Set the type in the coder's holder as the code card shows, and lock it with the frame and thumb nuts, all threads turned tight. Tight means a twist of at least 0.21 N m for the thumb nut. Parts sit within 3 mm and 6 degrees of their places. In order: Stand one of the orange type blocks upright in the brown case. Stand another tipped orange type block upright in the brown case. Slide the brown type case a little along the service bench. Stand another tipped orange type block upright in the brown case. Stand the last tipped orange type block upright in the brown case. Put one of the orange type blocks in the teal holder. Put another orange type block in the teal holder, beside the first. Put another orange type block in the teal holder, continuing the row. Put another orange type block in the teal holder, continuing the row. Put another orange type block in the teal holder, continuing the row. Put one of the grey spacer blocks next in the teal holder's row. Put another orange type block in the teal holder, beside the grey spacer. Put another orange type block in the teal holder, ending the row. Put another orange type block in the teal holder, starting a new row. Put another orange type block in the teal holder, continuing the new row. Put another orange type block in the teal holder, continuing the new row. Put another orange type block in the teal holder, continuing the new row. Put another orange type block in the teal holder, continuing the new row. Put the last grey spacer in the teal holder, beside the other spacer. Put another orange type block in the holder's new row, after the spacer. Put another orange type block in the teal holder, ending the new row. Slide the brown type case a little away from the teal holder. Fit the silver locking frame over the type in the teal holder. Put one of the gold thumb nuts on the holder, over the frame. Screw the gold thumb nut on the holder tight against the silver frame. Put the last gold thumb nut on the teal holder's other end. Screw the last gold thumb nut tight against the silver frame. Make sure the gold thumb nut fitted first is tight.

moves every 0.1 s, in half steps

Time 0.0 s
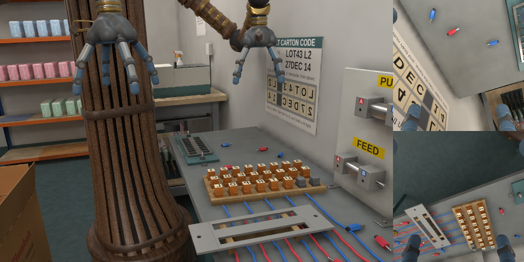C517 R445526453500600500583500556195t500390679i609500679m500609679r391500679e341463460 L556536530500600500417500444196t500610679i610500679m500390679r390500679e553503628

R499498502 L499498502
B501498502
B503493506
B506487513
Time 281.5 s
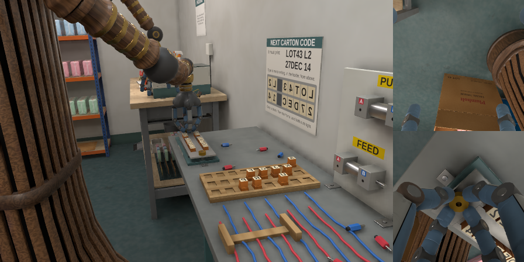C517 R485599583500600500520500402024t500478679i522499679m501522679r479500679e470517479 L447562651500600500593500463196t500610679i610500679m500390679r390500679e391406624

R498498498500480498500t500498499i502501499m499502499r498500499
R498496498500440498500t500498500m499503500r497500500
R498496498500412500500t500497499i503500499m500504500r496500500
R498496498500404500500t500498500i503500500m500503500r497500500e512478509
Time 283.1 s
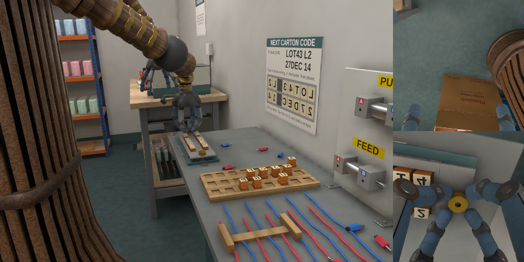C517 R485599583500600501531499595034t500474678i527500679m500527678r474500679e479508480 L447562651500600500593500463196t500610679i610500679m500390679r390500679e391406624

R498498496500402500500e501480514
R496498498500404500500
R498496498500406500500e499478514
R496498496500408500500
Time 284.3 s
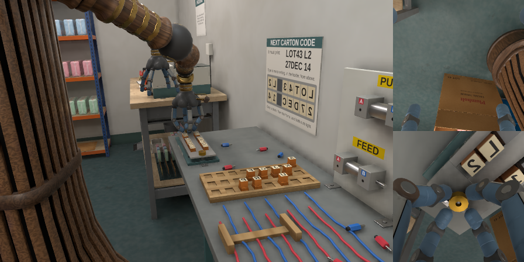C517 R485599583500600500404500471034t500474678i527500679m500527678r474500679e482501482 L447562651500600500593500463196t500610679i610500679m500390679r390500679e391406624

R498500498500408500500
R500498498500408498500
R496498498502408500500e497486510
R496498498502408500500e503468514
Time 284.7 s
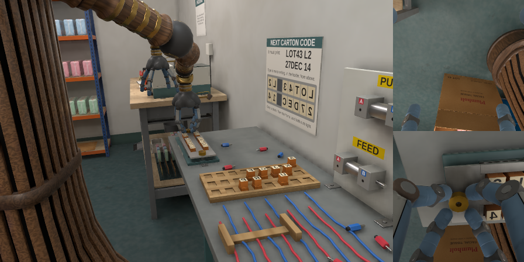C517 R485599583500600500447500415034t500474678i527500679m500527678r474500679e483498482 L447562651500600500593500463196t500610679i610500679m500390679r390500679e391406624

R498496496500432500500
R500496496500470500500
hold
hold
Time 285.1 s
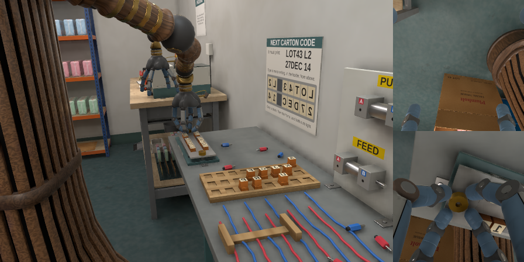C517 R485599583500600500476500403034t500474678i527500679m500527678r474500679e484495483 L447562651500600500593500463196t500610679i610500679m500390679r390500679e391406624

Ri499500499
R498496500t500504500i494500499m500496500r504500500
Ri495500500
Rt500504500i496500500m500496500r505500500
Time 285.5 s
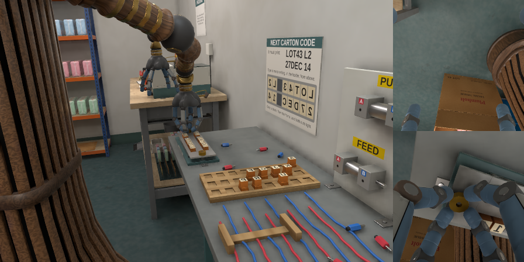C517 R485599583500600500475500403028t500477678i523500679m500524679r477500679e484495483 L447562651500600500593500463196t500610679i610500679m500390679r390500679e391406624

R498498498500506500500t500504500i501500500m500495500r505500500
R498498498500540500500t500499500i499500499m500499500r501500500
R496500498500576500500t500502498i493500497m500495497r505500497e480532501
R498500498500592500500t500505497i488500495m499490494r508500495e470556492
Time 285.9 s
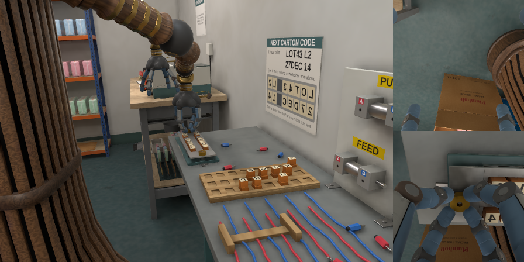C517 R485599583500600500440500420025t500479678i522500678m501523679r479500678e483498483 L447562651500600500593500463196t500610679i610500679m500390679r390500679e391406624

R496500496500596500500t500507497i487500494m500488494r511500494e462564492
R496500496500596498500
R496500498500596498500
R496498498500598500500m499490495
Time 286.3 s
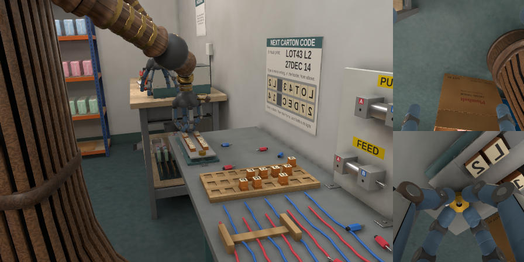C517 R485599583500600500402500481022t500480678i521498678m501522678r480501678e478508480 L447562651500600500593500463196t500610679i610500679m500390679r390500679e391406624

R496498498500598500500
R496500498500596500500i489503494
R496498498500596500500
R496498498500596500500
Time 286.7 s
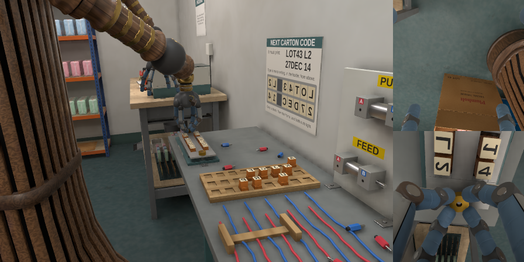C517 R485599583500600500415500553022t500480678i521499678m501521678r480500678e476511480 L447562651500600500593500463196t500610679i610500679m500390679r390500679e391406624

R496498498500596500500
R496498500500598500500
R496498500500598500500
R496498500500596500500
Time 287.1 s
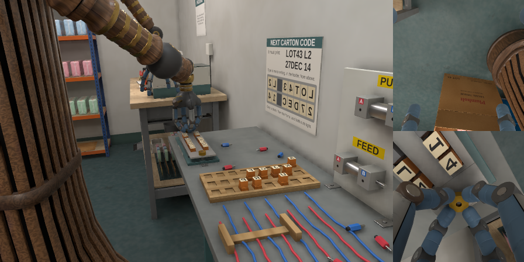C517 R485599583500600500474500597022t500480678i521499678m501521678r480500678e473514480 L447562651500600500593500463196t500610679i610500679m500390679r390500679e391406624

R496498500500596500500
R496498500500596498500e488500507
R496498500502596498500
R498498500502598500500
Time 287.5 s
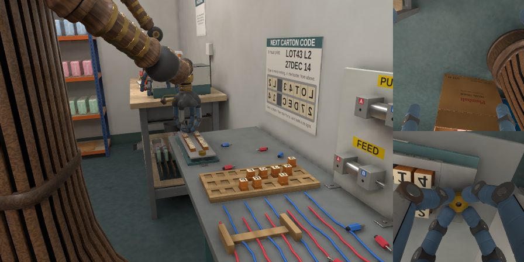C517 R485599583500600500547500589022t500480678i521499678m500521678r480500678e471516480 L447562651500600500593500463196t500610679i610500679m500390679r390500679e391406624

R498498500502598500500
R498498500500596500500
R498498500500596500500
R498498500500596498500
